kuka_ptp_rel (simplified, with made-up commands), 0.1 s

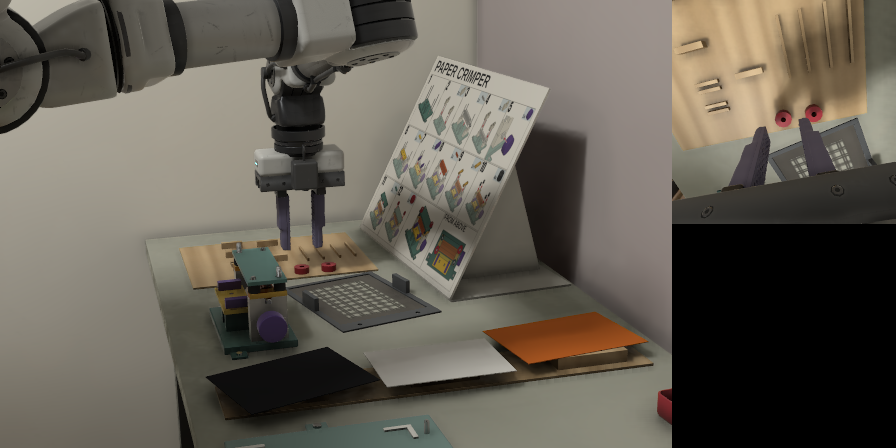R joints -14 95 -107 90 -85 73 6, 539 466 773, -1 0 -100, 99 11 -1, 32. Torso joints 597. Base. Camera 429 -958 1191, 10 96 -27, 99 -12 -3

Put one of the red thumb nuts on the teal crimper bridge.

; hold
